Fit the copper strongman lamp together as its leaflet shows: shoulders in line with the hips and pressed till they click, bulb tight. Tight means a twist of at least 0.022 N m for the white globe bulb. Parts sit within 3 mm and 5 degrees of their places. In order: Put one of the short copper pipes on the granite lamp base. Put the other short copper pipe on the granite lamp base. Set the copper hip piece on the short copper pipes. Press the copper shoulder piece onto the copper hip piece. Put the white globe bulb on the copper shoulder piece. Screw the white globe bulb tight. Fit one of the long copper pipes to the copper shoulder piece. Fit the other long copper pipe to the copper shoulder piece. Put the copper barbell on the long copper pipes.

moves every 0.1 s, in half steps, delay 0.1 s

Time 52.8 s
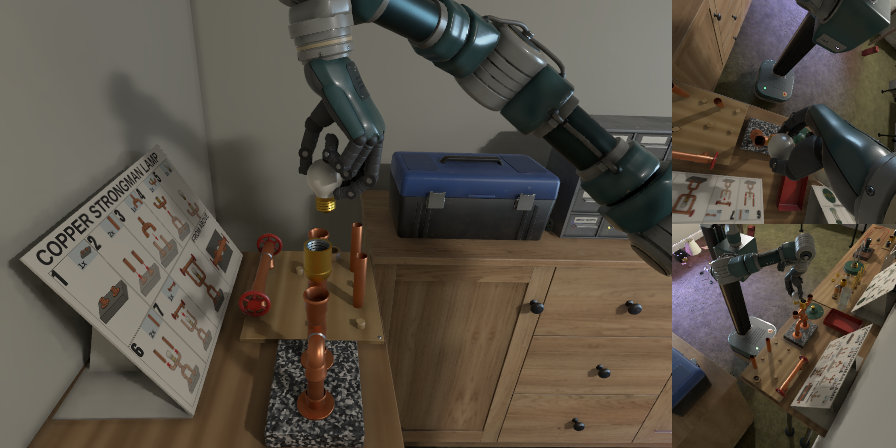C528 R496542366461591510589540480036t516521625i522572625m504572625r490540566l479539560e556513405

R502508447500472500500e493490464
R501528477e494504496
R501526497498498501500e496508508
hold
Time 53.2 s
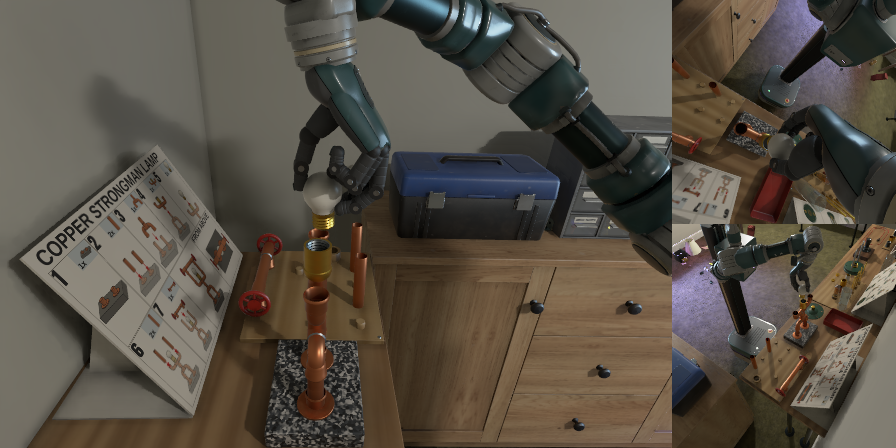C528 R495544357460592503591540495036t516521625i522572625m504572625r490540566l479539560e556509396

hold
hold
hold
R501508496497500503500
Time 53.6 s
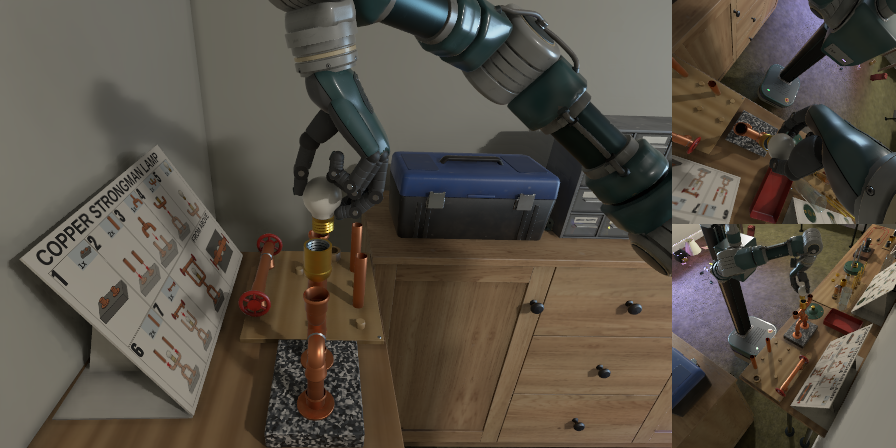C528 R495544357460592502591540495036t516521625i522572625m504572625r490540566l479539560e556509397

R498516494493500504500
R499522496493500504500
R499522498
R501522497
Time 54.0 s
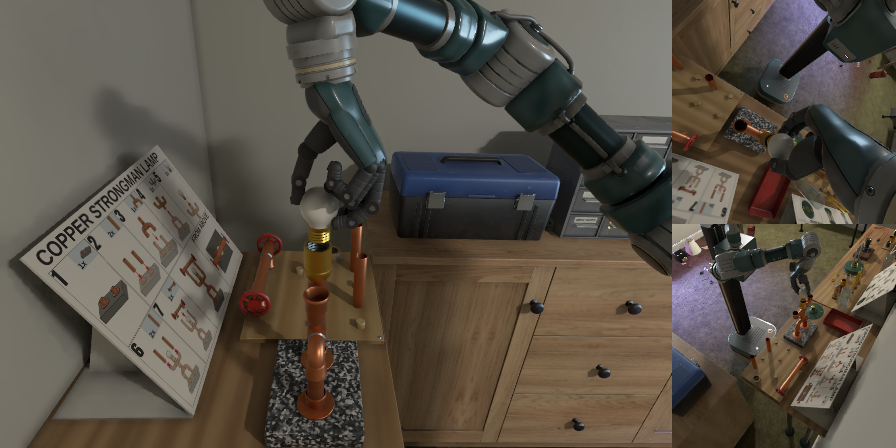C528 R495548356458591499590542494036t516521625i522572625m504572625r490540566l479539560e556510400

R503518497500504500500
R503512497500522500500
R503504495498548501500e502496499
R501500489498578501500
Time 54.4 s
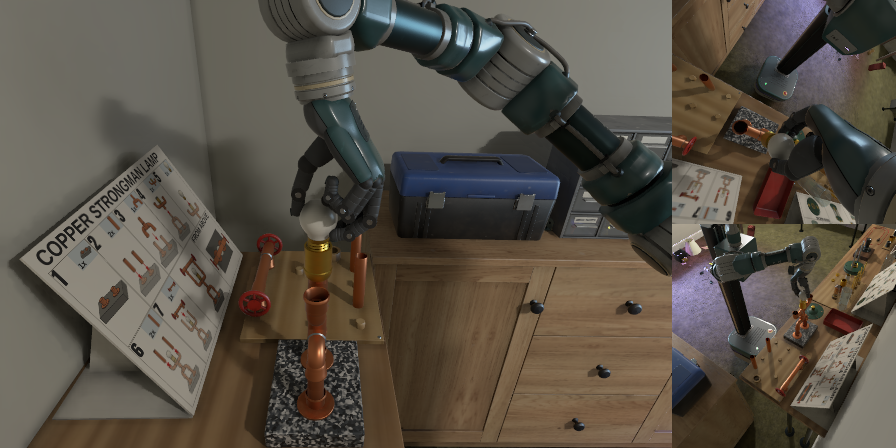C528 R494551356458591503589542485036t516521625i522572625m504572625r490540566l479539560e555512401

R500500487500602500500
R498500488500614500500
R496500489498618501500e500506513
R495500491497618499500e500508515
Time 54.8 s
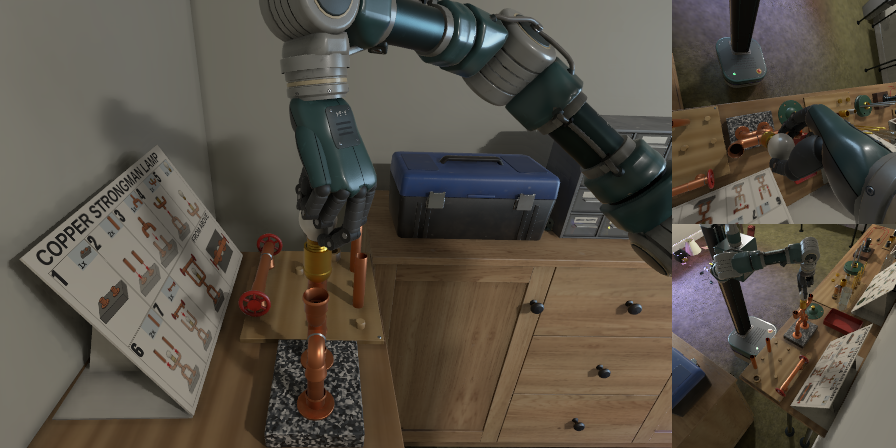C528 R494551355470590530557543430036t516520625i522572625m504572625r490540566l479539560e557510401

R494500494497618499500e500508515
R492500494500618500500e507496508
R492500496500618500500e507496510
R493500498498618501500
